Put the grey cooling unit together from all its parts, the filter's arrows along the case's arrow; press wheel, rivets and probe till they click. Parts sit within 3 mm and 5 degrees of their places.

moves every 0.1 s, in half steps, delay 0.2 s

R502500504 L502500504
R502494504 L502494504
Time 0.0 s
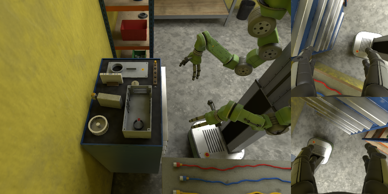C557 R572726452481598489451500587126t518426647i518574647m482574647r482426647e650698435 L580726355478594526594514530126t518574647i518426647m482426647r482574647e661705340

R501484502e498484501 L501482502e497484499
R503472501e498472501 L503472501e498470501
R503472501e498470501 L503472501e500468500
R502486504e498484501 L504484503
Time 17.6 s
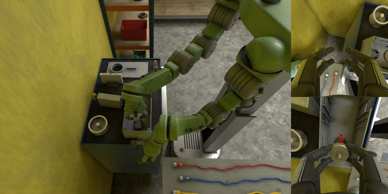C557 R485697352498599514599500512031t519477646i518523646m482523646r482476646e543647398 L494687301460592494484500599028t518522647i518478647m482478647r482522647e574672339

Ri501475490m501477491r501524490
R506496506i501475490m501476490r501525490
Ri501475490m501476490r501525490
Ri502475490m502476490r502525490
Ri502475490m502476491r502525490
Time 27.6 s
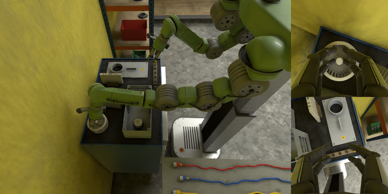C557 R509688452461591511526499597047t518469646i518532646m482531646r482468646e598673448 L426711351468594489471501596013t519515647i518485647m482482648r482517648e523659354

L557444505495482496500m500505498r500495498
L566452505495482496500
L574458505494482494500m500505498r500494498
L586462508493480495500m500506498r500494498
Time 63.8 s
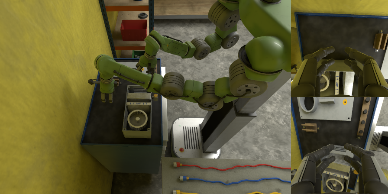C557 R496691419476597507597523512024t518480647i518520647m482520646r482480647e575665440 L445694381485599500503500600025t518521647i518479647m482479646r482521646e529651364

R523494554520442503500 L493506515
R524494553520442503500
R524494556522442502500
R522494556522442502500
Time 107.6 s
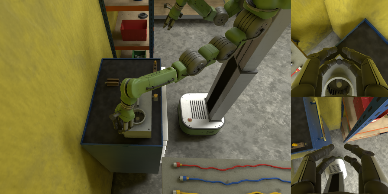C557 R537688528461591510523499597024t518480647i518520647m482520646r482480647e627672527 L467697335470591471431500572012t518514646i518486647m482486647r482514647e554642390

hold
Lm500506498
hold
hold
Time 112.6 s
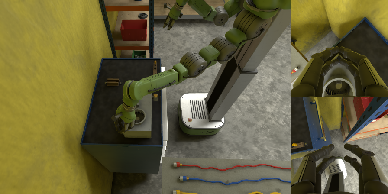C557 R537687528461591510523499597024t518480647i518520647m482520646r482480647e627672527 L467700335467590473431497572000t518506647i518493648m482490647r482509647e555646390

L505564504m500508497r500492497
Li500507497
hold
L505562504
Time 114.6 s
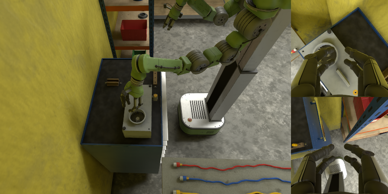C557 R537688528461591510523499597024t518480647i518520647m482520646r482480647e627671527 L478690364470591470424497565025t518521647i518480647m482479646r482521647e565659408

L540508610501488497500
L539510609500488496500
L539512609500486496500
L540512610501488497500
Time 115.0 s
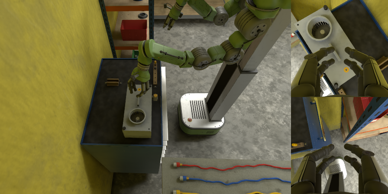C557 R537687528461591510523499597024t518480647i518520647m482520646r482480647e627671527 L486691387473591467419497558025t518521647i518480647m482479646r482521647e573665419

L540514610501488497500
L542514609499488498500
L540518610499488498500
L539520609499488498500
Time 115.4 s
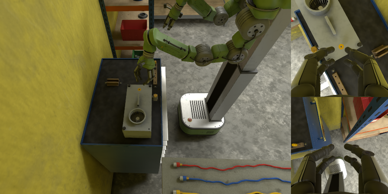C557 R537688528461591510523499597024t518480647i518520647m482520646r482480647e627672527 L495693409478591465414498551025t518521647i518480647m482479646r482521647e579668429

L539524609501486497500
L540526606499488498500
L540532601499488498500
L537534596500488500500
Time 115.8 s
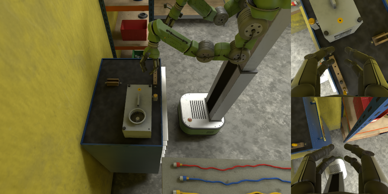C557 R537688528461591510523499597024t518480647i518520647m482520646r482480647e627672527 L503697431481591462410499543025t518521647i518480647m482479646r482521647e584669438

L532538583500490500500
L526542568500492500500
L519546547
L514544529502498499500
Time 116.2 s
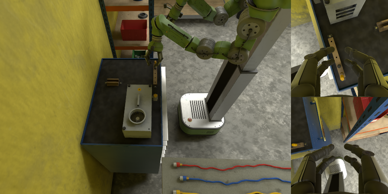C557 R537688528461591510523499597024t518480647i518520647m482520646r482480647e627672527 L510704451485590460407500536025t518521647i518480647m482479646r482521647e587671445

L508538514502498499500
L505530504
L503516501
hold
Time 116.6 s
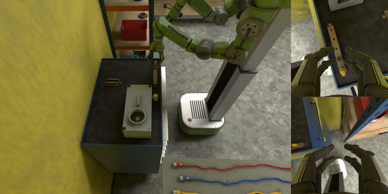C557 R537688528461591510523499597024t518480647i518520647m482520646r482480647e627672527 L513713458486590460406500533025t518521647i518480647m482479646r482521647e588675447

L502500499
hold
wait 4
L502500495
hold
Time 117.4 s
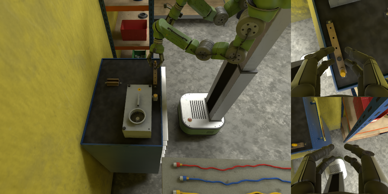C557 R537688528461591510523499597024t518480647i518520647m482520646r482480647e627672527 L513716458486591460406500533025t518521647i518480647m482479646r482521647e588676447

hold
hold
L504508498
L502518499
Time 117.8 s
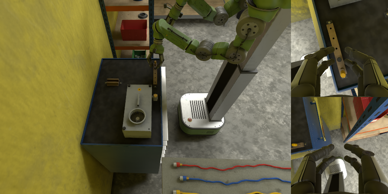C557 R537688528461591510523499597024t518480647i518520647m482520646r482480647e627672527 L513716458486591460406500533025t518521647i518480647m482479646r482521647e588676447

L502528499
L502530499501500502500
L502526499
L502518499
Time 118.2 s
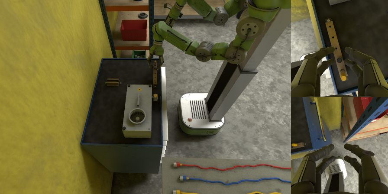C557 R537688528461591510523499597024t518480647i518520647m482520646r482480647e627672527 L513720458486591460406500533025t518521647i518480647m482479646r482521647e588678447

hold
hold
hold
Lt500495500i500506500m500505500r500495500
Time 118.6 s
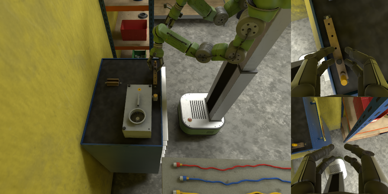C557 R537688528461591510523499597024t518480647i518520647m482520646r482480647e627672527 L513723458486591460406500533025t518521647i518480647m482479646r482521647e589680447

hold
Lt500495500i500506500m500505500r500495500
Lt500498499i500503499m500502499r500498499
Lt500495498i500508497m500507497r500493497
Lt500499500i500502500m500501500r500499500
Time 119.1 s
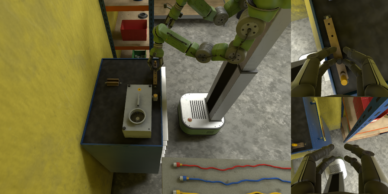C557 R537688528461591510523499597024t518480647i518520647m482520646r482480647e627672527 L513723458486591460406500533014t518515647i518485647m482484646r482516647e589680447

L502494499t500497499i500505498m500506498r500494498
L502482499t500494498i500508497m500511497r500489496
L503466496500502500500t500493497i500511495m500512495r500487495
L501452490i500508497
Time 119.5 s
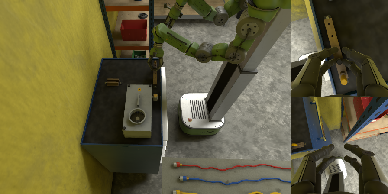C557 R537688528461591510523499597024t518480647i518520647m482520646r482480647e627672527 L513723458486591460406500533006t518512645i518490645m482486646r482514646e589680447

L500446479500504500500t500505502i500491503m500500501r500500501
L499444464500506500500
L496444447500510500500i500492503
L495448428500514500500t500502501
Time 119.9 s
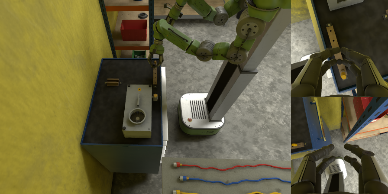C557 R537688528461591510523499597024t518480647i518520647m482520646r482480647e627672527 L512713455485591461406500535002t518511645i518492644m482486646r482515647e588676446

L492454415500516500500r500498500
L492460406500516500500
L491464400499518498500m500502500
L491468396497518499500r500498499
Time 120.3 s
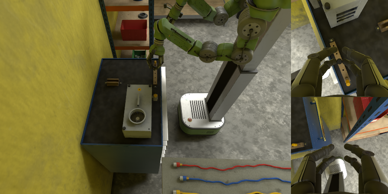C557 R537688528461591510523499597024t518480647i518520647m482520646r482480647e627672527 L511703440481591463410499544011t518514646i518487646m482485647r482515647e591673440

L491472391498518501500r500497499
L491476388498518501500
L490478387500520500500m500503499
L490480387500520500500
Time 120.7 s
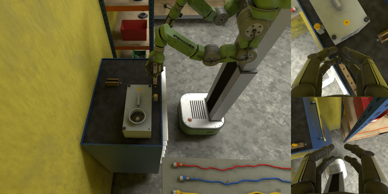C557 R537688528461591510523499597024t518480647i518520647m482520646r482480647e627672527 L508697418476591466417500556011t518514646i518487646m482485648r482514647e592673433

L491482388498518501500
L491484388498518501500m500504498r500497499
L491486388498520501500
L490486387499520503500
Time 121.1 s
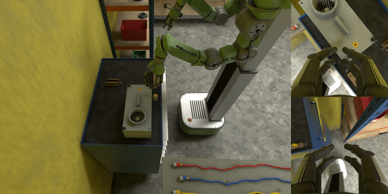C557 R537688528461591510523499597024t518480647i518520647m482520646r482480647e627672527 L505693395472591469426500567011t518514646i518487646m482485647r482514647e591672425

L490488387499518503500
L491488388500518500500
L491492388500520500500
L490492387498520501500r500496498
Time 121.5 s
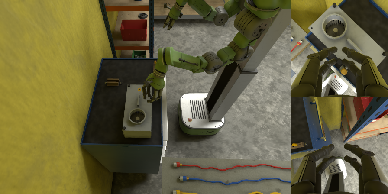C557 R537688528461591510523499597024t518480647i518520647m482520646r482480647e627672527 L502691372468591473435500576011t518514646i518487646m482486647r482514647e587670415

L491498391498518501500
L491502396499518503500
L494510410499514503500m500504498
L496518429498510501500
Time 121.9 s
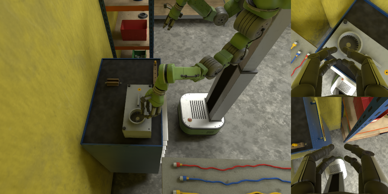C557 R537688528461591510523499597024t518480647i518520647m482520646r482480647e627672527 L500690349465591478447500585011t518514646i518487646m482486647r482514646e582665403

L497524454
L497524479m500505499
L500518496
L502506504r500496499
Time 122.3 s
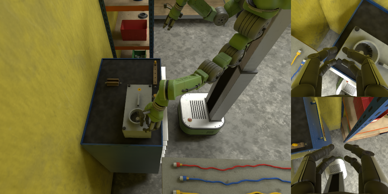C557 R537687528461591510523499597024t518480647i518520647m482520646r482480647e627672527 L498695334463591480452500588011t518514646i518487646m482486646r482514646e579662393

hold
hold
hold
hold
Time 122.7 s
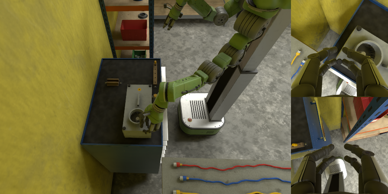C557 R537688528461591510523499597024t518480647i518520647m482520646r482480647e627672527 L498696334463591480452500588011t518514646i518487646m482486647r482515647e579663393

Lr500495498
L503498505
L501498506
hold
hold
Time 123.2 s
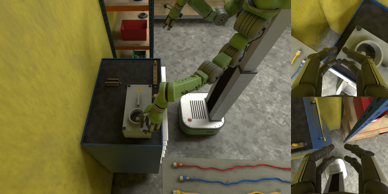C557 R537688528461591510523499597024t518480647i518520647m482520646r482480647e627672527 L498697335463591480452500588011t518514646i518487646m482486647r482514646e579664393

Lr500495499
hold
L504498503r500494499
L504500503496502500500
L504504503m500505498r500494498
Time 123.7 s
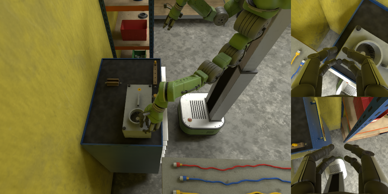C557 R537688528461591510523499597024t518480647i518520647m482520646r482480647e627672527 L498697335463591480452500588011t518514646i518487646m482486647r482514647e579664393

L504510503
L503512501
L503516501
L501512502
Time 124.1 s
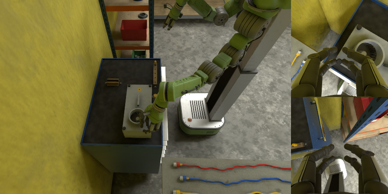C557 R537688528461591510523499597024t518480647i518520647m482520646r482480647e627672527 L498698335463590478453502588011t518514646i518487646m482486647r482514647e579665394

Lm500506498
hold
hold
L504498503
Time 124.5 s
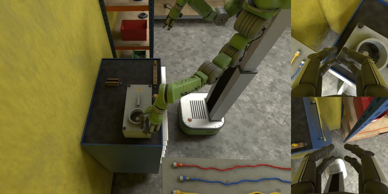C557 R537688528461591510523499597024t518480647i518520647m482520646r482480647e627672527 L498701335463590478453502588011t518514646i518487646m482486647r482514647e580666394

Lt500501500i500498500m500505498r500496497
Lt500507500i500493500m500499498r500502498
Lm500497498r500503498
Lm500496499r500504499
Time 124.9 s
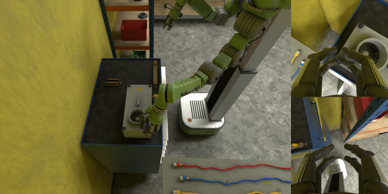C557 R537688528461591510523499597024t518480647i518520647m482520646r482480647e627672527 L498701335463590478453502588012t518514646i518486646m482486647r482514647e580666394

Lm500496500r500504500
L502496504m500496501r500504501
hold
L503496501m500498501r500502501
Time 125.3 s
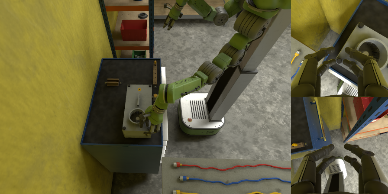C557 R537688528461591510523499597024t518480647i518520647m482520646r482480647e627672527 L498701335463590478453502588025t518521646i518480646m482482645r482518645e580666394

L503496501r500501501
hold
hold
L502486504t500496500i500504500m500503500r500497500
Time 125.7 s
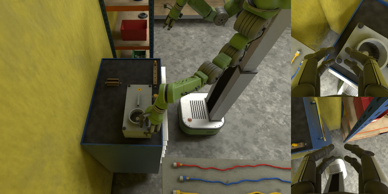C557 R537688528461591510523499597024t518480647i518520647m482520646r482480647e627672527 L498700335463590478453502588025t518521646i518480646m482479646r482521646e580666394

L503476505t500495500i500505500m500504500r500495500
L503478505m500504500r500495500
L504486503t500495500i500505500m500504500r500495500
Lt500495500i500505500m500504500r500495500
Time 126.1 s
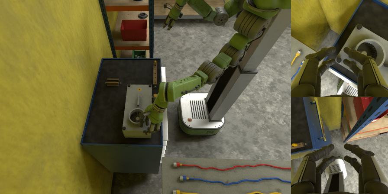C557 R537688528461591510523499597024t518480647i518520647m482520646r482480647e627672527 L498698335463590478453502588018t518517646i518483646m482482646r482518647e580665394

Lt500495500i500505500m500504500r500495500
L502500504t500495500i500505500m500504500r500495500
L502502504t500495500i500505500m500504500r500495500
L502502504t500495500i500505500m500504500r500495500
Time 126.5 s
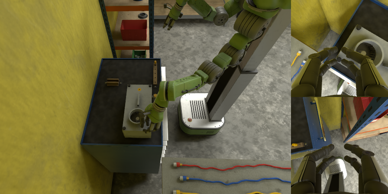C557 R537688528461591510523499597024t518480647i518520647m482520646r482480647e627672527 L499697335463590478453502588006t518511646i518489647m482486646r482512647e579664394

L504504503t500495500i500505500m500504500r500495500
L503504501t500497500m500504500r500495500
L503508501m500505501r500497500
L501520502i500503499m500503500r500499499
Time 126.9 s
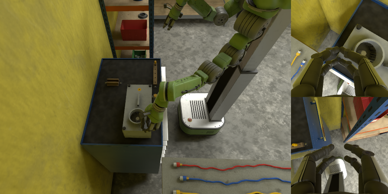C557 R537688528461591510523499597024t518480647i518520647m482520646r482480647e627672527 L499698335463590478453502588000t518506647i518493647m482491646r482507647e580665394

L502534504t500495498i500508497m500505497r500494497
L503554505
L504566503t500495498
L505568502i500507497
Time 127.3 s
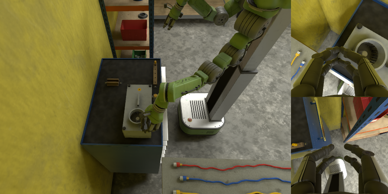C557 R537687528461591510523499597024t518480647i518520647m482520646r482480647e627672527 L498700335462590477453502588000t518506647i518493647m482489648r482502644e580666394

Lr500499502
hold
Lt500496498i500506497
L506560499m500510498
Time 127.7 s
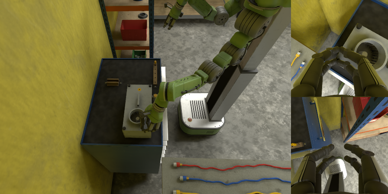C557 R538688529460591510523500597024t518480647i518520647m482520646r482480647e627672527 L498700336461589476453503588000t518506647i518494647m482487647r482500642e580667395

L506532499
L506500499505498497500
L502480499
L491466500501496502500t500497498
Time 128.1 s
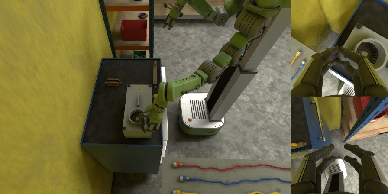C557 R537688529461591510523500597024t518480647i518520647m482520646r482480647e626672527 L498700336463590477453503588000t518506647i518493647m482488647r482500643e579666394

L462456502501490502500i500505497
L436462508501484502500
L408476507501478502500
L394492503501474502500i500505498
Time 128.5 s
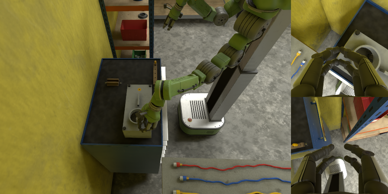C557 R537687527461591510523499597024t518480647i518520647m482520646r482480647e627672527 L493694335464591477448501585000t518506647i518494647m482491647r482503646e576663393

L395502500501474502500
L412510502501480502500
L446516505499488503500t500497498i500505498
L478516505499494503500
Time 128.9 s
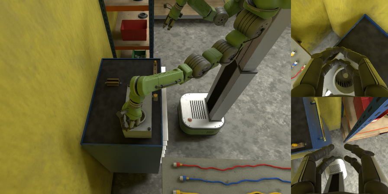C557 R537688528461591510523499597024t518480647i518520647m482520646r482480647e627672527 L472694335469591473434500575000t518506646i518493647m482491647r482503646e560650391

L497512504m500505498r500497499
L504502503t500498499
hold
Li500504498
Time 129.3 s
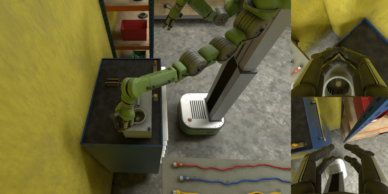C557 R537687528461591510523499597024t518480647i518520647m482520646r482480647e627672527 L467697336469591471431500573000t518506646i518493647m482491647r482503646e554644391

Lr500497498
hold
hold
L504502503r500498499
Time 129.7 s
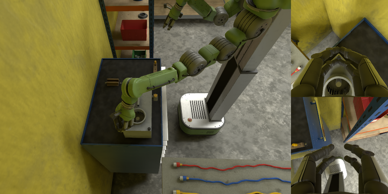C557 R537687528461591510523499597024t518480647i518520647m482520646r482480647e627672527 L467697336469591471431500573000t518506646i518494646m482491647r482503646e554644391

L504512503
L504530503
L504544503
L504562503
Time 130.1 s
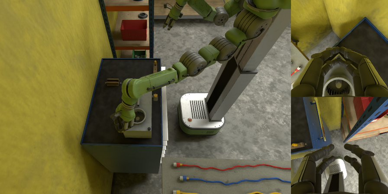C557 R537687528461591510523499597024t518480647i518520647m482520646r482480647e627672527 L467699335469591471431500573000t518506646i518494646m482491647r482504645e554645391

L504580503
L505582502r500499502
hold
Lm500509498
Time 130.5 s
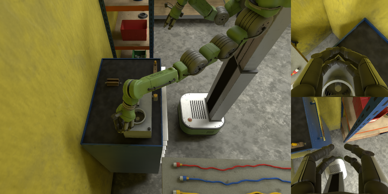C557 R538687530460591509523500597024t518480647i518520647m482520646r482480647e627671527 L466700336467589469431500573000t518506646i518494646m482487647r482501642e553645390

L490512490502500499500
Lt500500499i500501499m500508498r500502504
Lt500504500i500497500m500506499r500506504
Lt500505501i500495501m500503500r500509504
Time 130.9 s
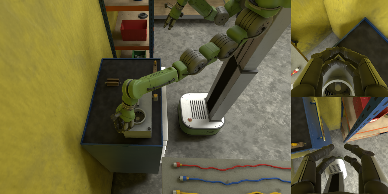C557 R538688529460591510523500597024t518480647i518520647m482520646r482480647e627672527 L466700335468590470431500573000t518506646i518493646m482488647r482501643e553643390

Li500495501m500503499r500511505
L506506503t500504500i500495500m500500499r500511503
L506500506t500508500i500492500m500493499r500515502
L506494506t500510500i500490500m500488500r500515501
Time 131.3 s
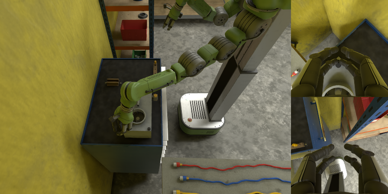C557 R537688528461591510523499597024t518480647i518520647m482520646r482480647e627672527 L464701334468590470431500573006t518511647i518489647m482489647r482508646e553644390

L504482507m500488500r500508500
L505466509m500493500r500502499
L510462526500502500500t500501500m500499500
L519468547500506500500m500502500
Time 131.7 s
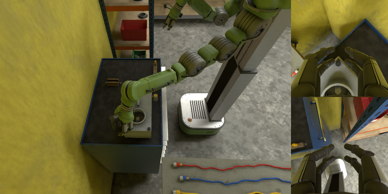C557 R537688528461591510523499597024t518480647i518520647m482520646r482480647e627672527 L465700334467590470431499573026t518521647i518480647m482478646r482522647e553645390

L528478571501512497500t500499500
L533482594500518496500i500501500
L537488605502522495500
L537492610502524495500
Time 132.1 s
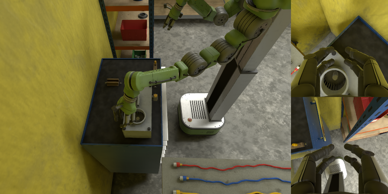C557 R537687528461591510523499597024t518480647i518520647m482520646r482480647e627672527 L469694345466590472436500577027t518521647i518478647m482479646r482521647e557650395

L537494610503524494500
L537498610504524495500
L537500610503524496500
L537500610503524496500
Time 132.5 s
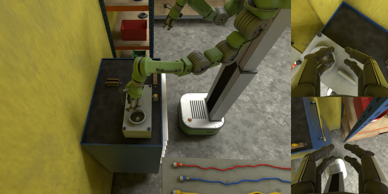C557 R537687528461591510523499597024t518480647i518520647m482520646r482480647e627671527 L476692367465591478449501586025t518521647i518479647m482479646r482521647e566659405

L537500610503526496500
L537502610503526496500
L537504610503524496500
L537504610503524496500
